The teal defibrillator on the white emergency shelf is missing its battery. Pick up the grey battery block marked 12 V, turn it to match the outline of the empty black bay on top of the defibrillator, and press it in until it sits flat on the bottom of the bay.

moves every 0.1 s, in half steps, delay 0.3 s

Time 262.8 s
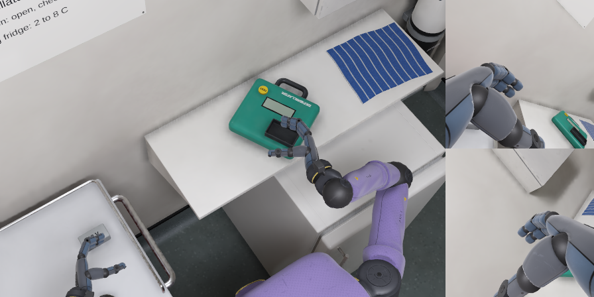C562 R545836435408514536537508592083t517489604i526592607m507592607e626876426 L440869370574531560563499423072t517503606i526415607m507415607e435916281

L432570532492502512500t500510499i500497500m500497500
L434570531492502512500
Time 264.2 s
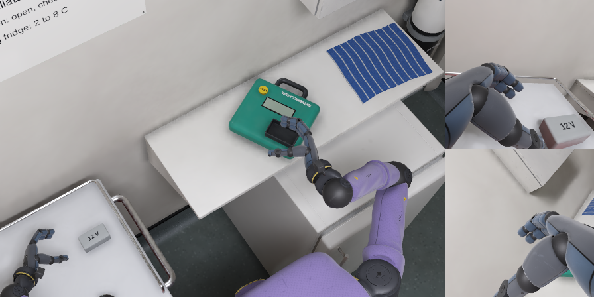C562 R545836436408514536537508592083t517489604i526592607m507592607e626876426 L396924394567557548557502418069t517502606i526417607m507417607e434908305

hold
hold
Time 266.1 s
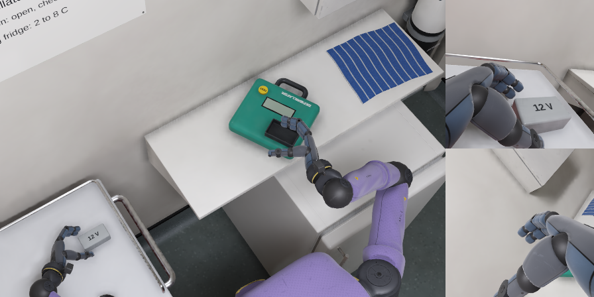C562 R545836436408514536537508592083t517489604i526592607m507592607e626876426 L412934400567557547557502418069t517502606i526417607m507417607e442919303

hold
L498500499
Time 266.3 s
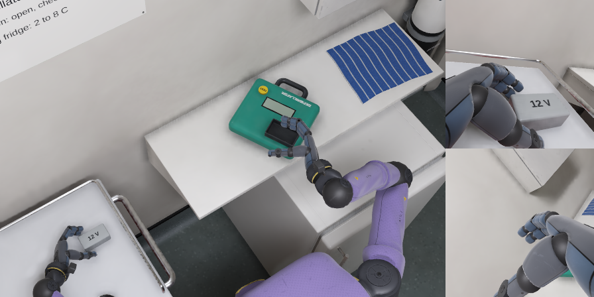C562 R545836436408514536537508592083t517489604i526592607m507592607e626876426 L413935401567557547557501418069t517502606i526417607m507417607e443920303

L497502501t500495500i500506500m500506500
L497500501t500489500i500512500m500512500
Lt500489500
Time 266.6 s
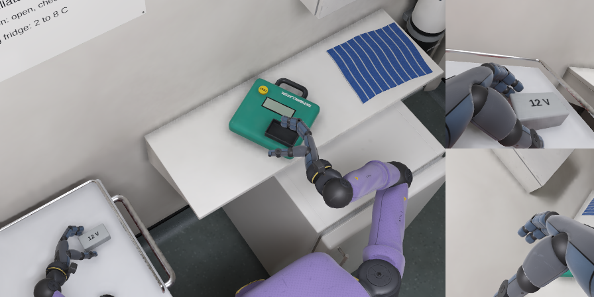C562 R545836435408514536537508592083t517489604i526592607m507592607e626876426 L413935401567557547557502418069t517502606i526417607m507417607e443921303

Lt500490500i500512500m500512500
Lt500490500i500505500m500505500
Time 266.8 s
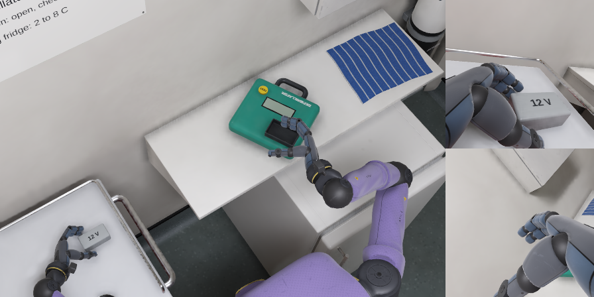C562 R545836435408514536537508592083t517489604i526592607m507592607e626876426 L413936401567557547557502418067t517501606i526418607m507418607e443920304

Lt500502500i500505500m500505500
Lt500495500i500505499
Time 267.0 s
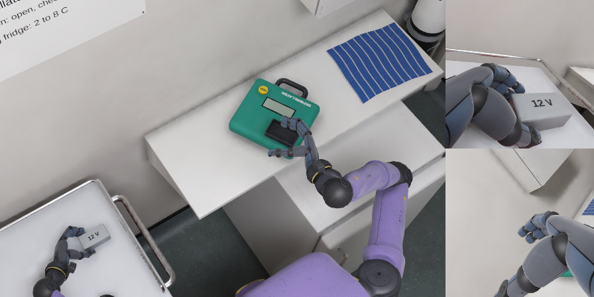C562 R545836436408514536537508592083t517489604i526592607m507592607e626876426 L412936401567557547557502418051t517494606i526427607m507427607e443920304

Lt501479496i500516496m500509498
Lt503463489i500524491m500513496
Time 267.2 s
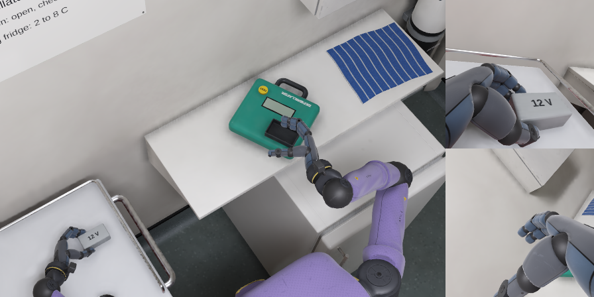C562 R545836435408514536537508592083t517489604i526592607m507592607e626876426 L412936401567557547557502418043t517490606i526431607m507431607e443920304

Lt503460487i500526490m500514496
Lt504459485i500529488m500517495
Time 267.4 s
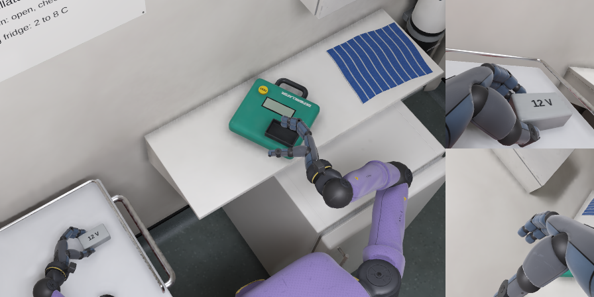C562 R545836436408514536537508592083t517489604i526592607m507592607e626876426 L412936401567557547557502418043t517492606i526433607m507432607e443920304

Lt503461487i500528489
L501498498t503465489i500525491m500515496
Lt502471492i500521493m500512497
Lt501477495i500517495m500510498
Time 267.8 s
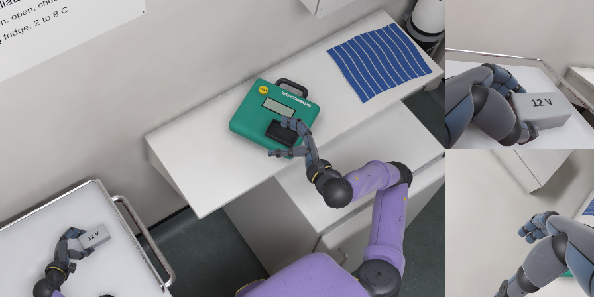C562 R545836436408514536537508592083t517489604i526592607m507592607e626876426 L412936401567557547557502418039t517489606i526434607m507434607e443920304

Lt501481497i500514497m500508499
Lt501484498i500512497m500507499
Lt501485499i500511498m500506499
Lt501484498i500512497m500507499
Lt501476496i500516496m500509498
Lt502470493i500520494m500512497
Lt502467492i500522493m500513497
hold
R496506498501496498500t500504501i500495500m500495500 L501490498t502468492
R488520503503490495500 L501476498t502470492i500521493m500512497
R477536507506482492500i500495500m500495500 L501456498t502471493i500519493m500511497
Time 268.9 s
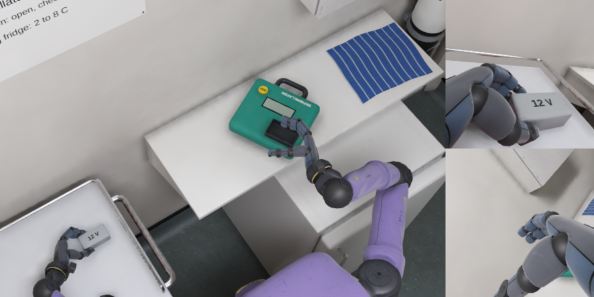C562 R545836436408514536537508592083t517489604i526592607m507592607e626876426 L412936401567557547557502418040t517489606i526434607m507434607e443920304

R469548509508476488500t500505501i500495500m500495500 L503442499t502473494i500518494
R466558510509472486500t500506501i500497500m500499500 L510434503t502475495i500517495m500510498
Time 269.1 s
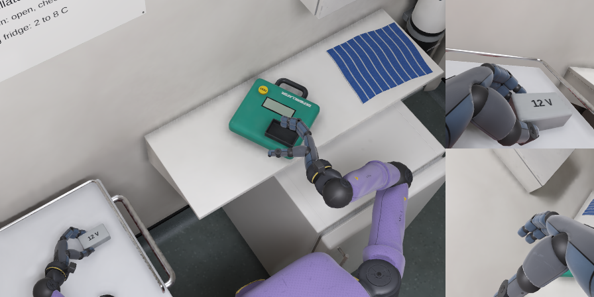C562 R545837436407514535536507593083t517490604i526591607m507591607e627877426 L412936401567557547557501418040t517489606i526434607m507434607e443920304

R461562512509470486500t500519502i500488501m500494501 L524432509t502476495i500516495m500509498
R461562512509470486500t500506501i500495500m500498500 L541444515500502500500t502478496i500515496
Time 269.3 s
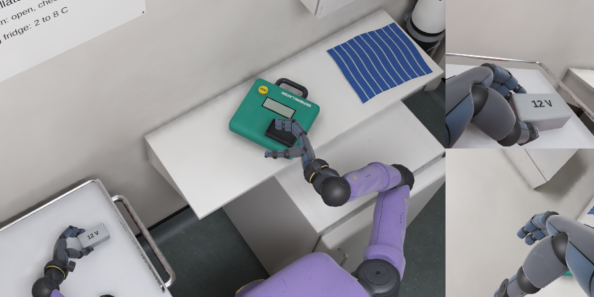C562 R542841436406516530531504595079t517493605i526587607m507587607e629880425 L412932401567558547557501418040t516489606i526434607m507434607e442919304

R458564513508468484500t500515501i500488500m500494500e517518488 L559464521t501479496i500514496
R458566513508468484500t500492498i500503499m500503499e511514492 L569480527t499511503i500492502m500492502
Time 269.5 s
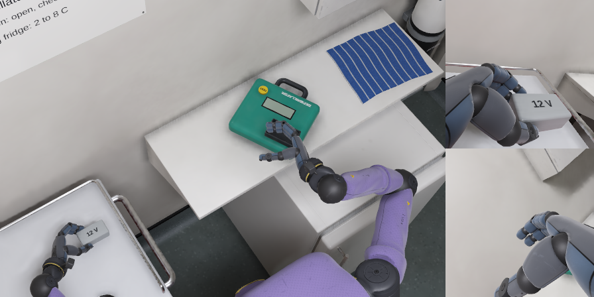C562 R538847438404520521521499598073t517496606i526585607m507585607e633884423 L413926402567558547557502418040t516490606i526434607m507434607e441918304

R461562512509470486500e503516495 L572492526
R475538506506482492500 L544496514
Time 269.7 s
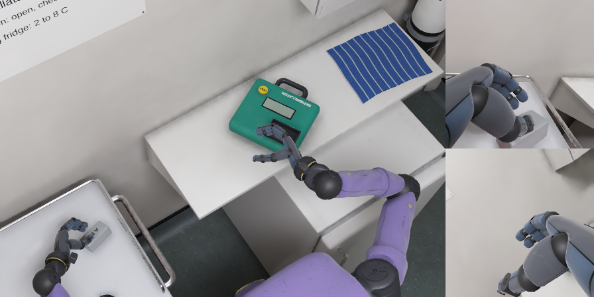C562 R533854439404525511510495599059t517506607i526580607m507580607e635887421 L417919403567558547556502417013t518472603i526444604m507444604e441917304

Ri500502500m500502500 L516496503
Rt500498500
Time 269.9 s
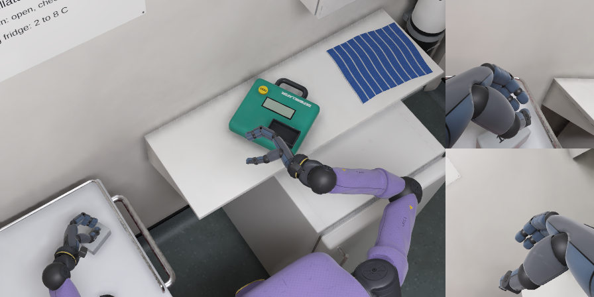C562 R528862440405531500497492600054t517508607i526578607m507578607e636888420 L424917406567558546556501417010t518470603i526444604m507444604e442919305

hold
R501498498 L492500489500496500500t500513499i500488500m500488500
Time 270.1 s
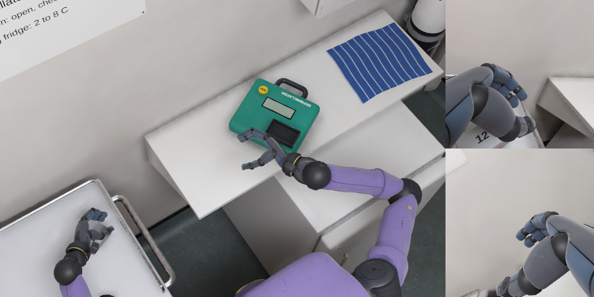C562 R525867441406534493489490599068t517499606i526582606m507582606e636890420 L430917409567558546556501417029t517481606i526437606m507437606e444920306

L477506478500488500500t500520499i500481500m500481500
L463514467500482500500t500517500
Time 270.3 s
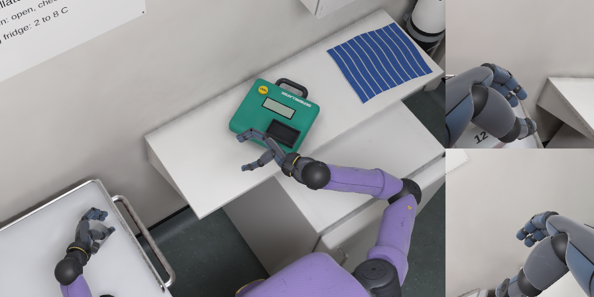C562 R525867441406534493489489599070t517498605i526583606m507583606e636890420 L430917409567558546556501417031t517483606i526436606m507436606e444920306

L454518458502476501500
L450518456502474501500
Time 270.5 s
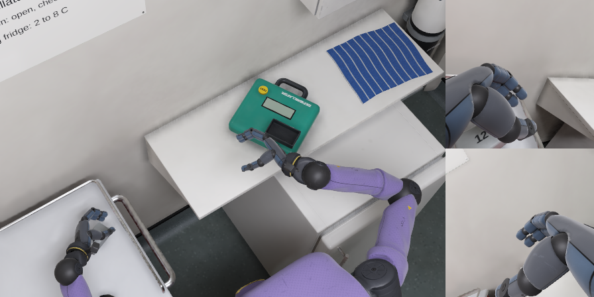C562 R525867441406534493489489599070t517497605i526583606m507583606e636890420 L429917408567558547557501418036t517485606i526434606m507434606e444921305

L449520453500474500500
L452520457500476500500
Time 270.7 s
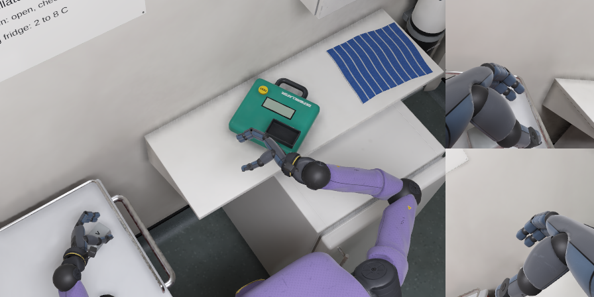C562 R525867441406534493489489599070t517497606i526583606m507583606e636890420 L425919405563558551562501422063t517499606i526420607m507420607e444922301

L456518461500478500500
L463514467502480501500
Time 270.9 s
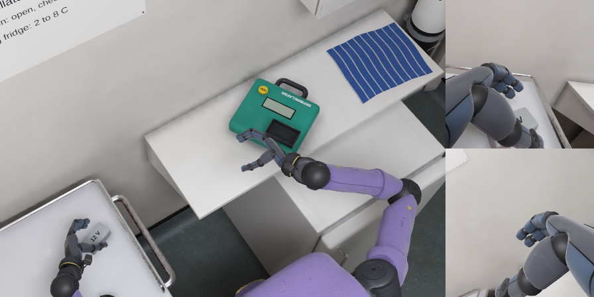C562 R525867441406534493489489599070t517497606i526583606m507583606e636890420 L420921400558558558570502428069t517502606i526417606m507417606e444924296

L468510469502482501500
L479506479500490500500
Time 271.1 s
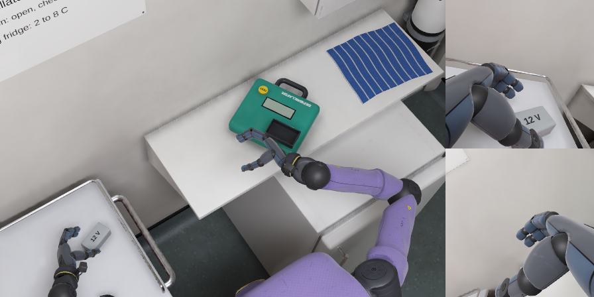C562 R525867441406534493489489599070t517497606i526583606m507583606e636890420 L414924396552558563576502435070t517502606i526417606m507417606e444925291

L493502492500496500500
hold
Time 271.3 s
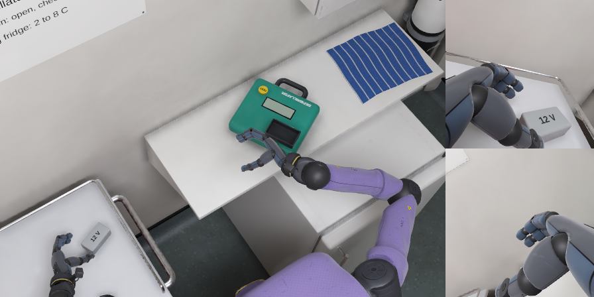C562 R525867441406534493489489599070t517497606i526583606m507583606e636890420 L410926392547557567581502441070t517502606i526417606m507417606e445926288

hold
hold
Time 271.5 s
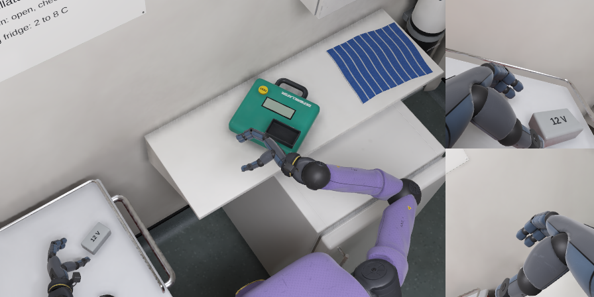C562 R525867441406534493489489599070t517497606i526583606m507583606e636890420 L407927390544557569583502445070t517502606i526417606m507417606e445927286

hold
hold
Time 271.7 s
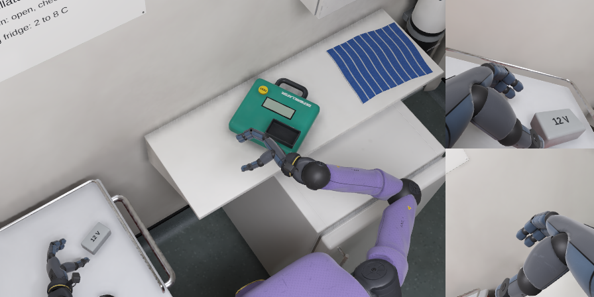C562 R525867441406534493489489599070t517497606i526583606m507583606e636890420 L407927390544557569584502446070t517502606i526417606m507417606e445927286

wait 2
L514504509
L527514517
L533520523
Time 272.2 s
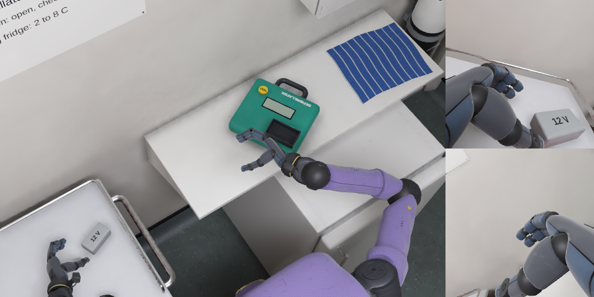C562 R525867441406534493489489599070t517497606i526583606m507583606e636890420 L407927390544557569584502445070t517502606i526417606m507417606e445927286

L533522523
L526522519500502500500
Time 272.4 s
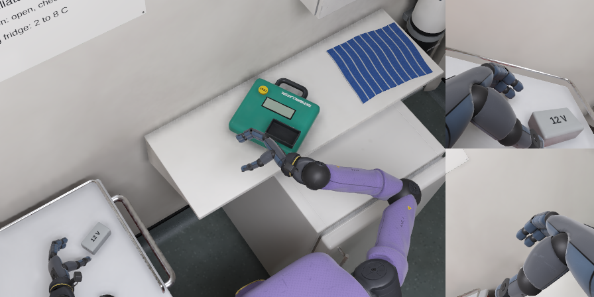C562 R525867441406534493489489599070t517497606i526583606m507583606e636890420 L408928392544557569584502445070t517502606i526417606m507417606e446928287

L520522518
L514518513
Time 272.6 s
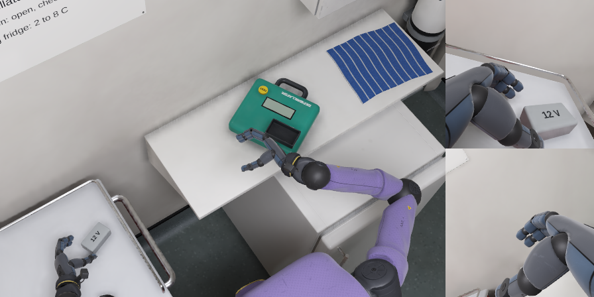C562 R525867441406534493489489599070t517497606i526583606m507583606e636890420 L412930394544557569584502445070t517502606i526417606m507417606e448929288

L509514509
L505506504
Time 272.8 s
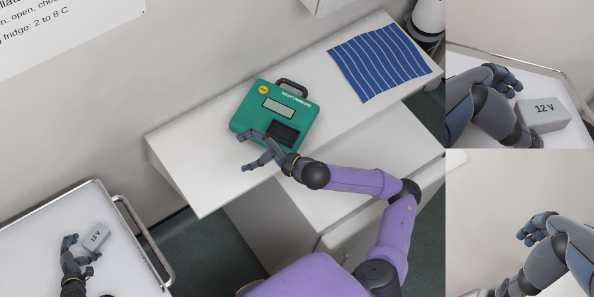C562 R525867441406534493489489599070t517497606i526583606m507583606e636890420 L414933397545557569583502445070t517502606i526417606m507417606e450930290

hold
L501498498
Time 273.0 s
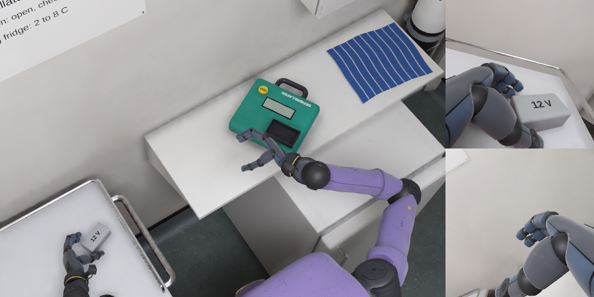C562 R525867441406534493489489599070t517497606i526583606m507583606e636890420 L416935398545557569583502445070t517502606i526417606m507417606e451931291

hold
hold
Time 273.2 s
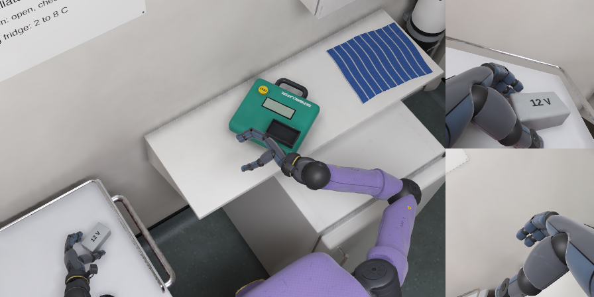C562 R525867441406534493489489599070t517497606i526583606m507583606e636890420 L416936399545557569583502445070t517502606i526417606m507417606e451931291

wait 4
Lt500489500i500512500m500512500
hold
Lt500490500i500512500m500512500
Lt500491499i500510500m500510500
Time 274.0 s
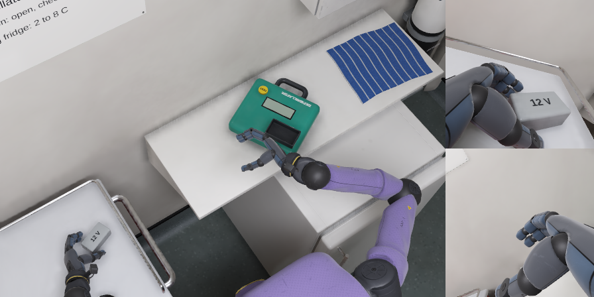C562 R525867441406534493489489599070t517497606i526583606m507583606e636890420 L416936399545557569583502445069t517502606i526417606m507417606e451931292

Lt500491500i500505500m500505500
Lt500502500i500501500m500501500
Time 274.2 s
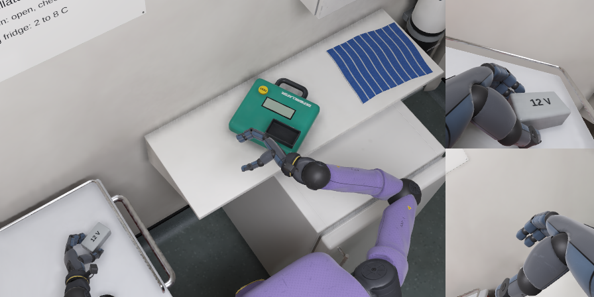C562 R525867441406534493489489599070t517497606i526583606m507583606e636890420 L416936399545557569583502445051t517494606i526427606m507427606e451931291

Lt501487499i500510498m500505499
Lt502472494i500520494m500511498
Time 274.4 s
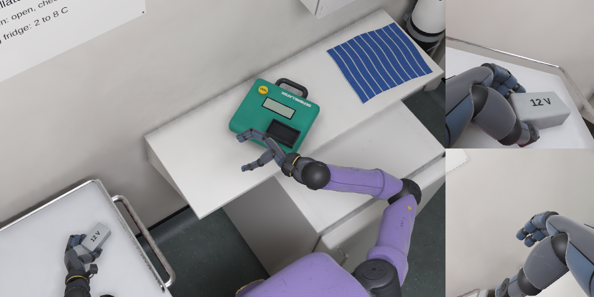C562 R525867441406534493489489599070t517497606i526583606m507583606e636890420 L416936399544557569583502445043t517490606i526432607m507432607e451931291

Lt503460487i500527490m500515496
hold
Lt504460486i500529489m500517496
Lt504462487i500528489
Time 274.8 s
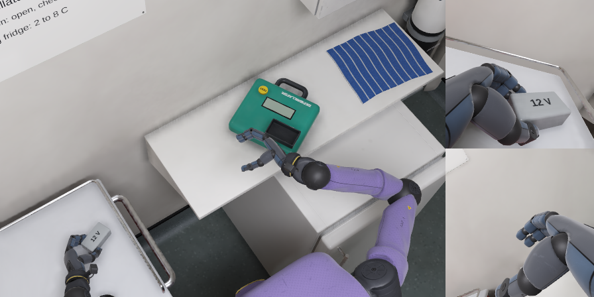C562 R525867441406534493489489599070t517497606i526583606m507583606e636890420 L416936399545557569583502445040t517489606i526433606m507433606e451931292

Lt503466490i500525491m500515496
Lt502472493i500521493m500513497
Lt502477495i500517495m500510498
R496504498501496498500 L499486497t501483497i500513497m500508499
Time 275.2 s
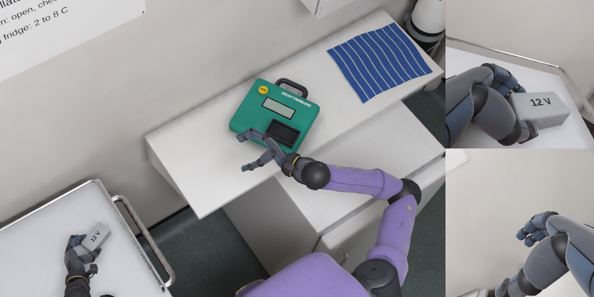C562 R525867441406534493489489599070t517497606i526583606m507583606e636890420 L416936399545557569583502445040t517488606i526433607m507433607e451931291

R488514501502492496500 L499464497t501485498i500512498m500507499
R480524504505486494500 L504438500t501485498
R474536508506480492500 L512420503t502480497i500515496m500509498
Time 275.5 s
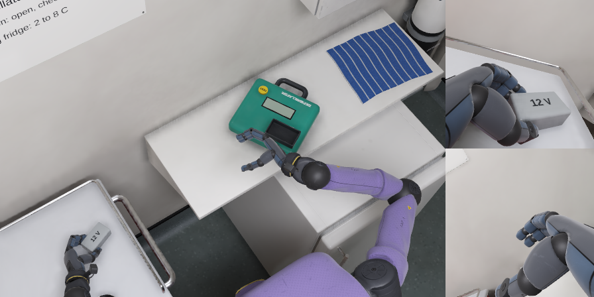C562 R525868441406535493489489599070t517497606i526583606m507583606e636890420 L416936399545557569583502445040t517489606i526433607m507433607e451931292

R471542510507478490500 L530422512500506500500t503474495i500518495m500510498
R466548510508476488500 L556436527500514500500t503470493i500520493m500512497
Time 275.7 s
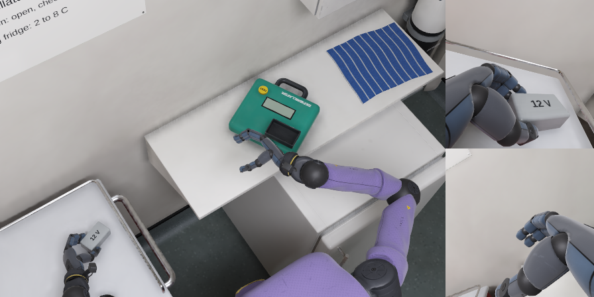C562 R523870442407536490485489598070t517497606i526583606m507583606e636890420 L416932399544557569583502445041t516490606i526433607m507433607e450931292

R463550509509474486500 L579458538501518498500t504469492i500521493
R464550511507474486500 L587478541503518499500t504470493i500520493
